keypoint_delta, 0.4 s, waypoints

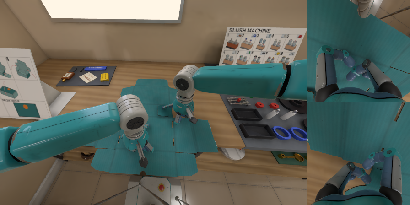R 129 410 256, 11 99 -7, -81 13 58, 64, tips 0 23 85, 19 0 91, 0 101 104, -19 0 91. L -63 420 130, -4 100 -8, -39 -9 -92, 63, tips 0 -24 85, 19 0 91, 0 -100 104, -20 0 91. Base. Head 4 49. Camera 1221, 0 76 65, 100 0 0

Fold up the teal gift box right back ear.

R498504501498499501505499495t500500501i500500500m500496503r500500500 L499507503501498504492502478t500500501i500500501m500504504r500500500 B501500500 E501499
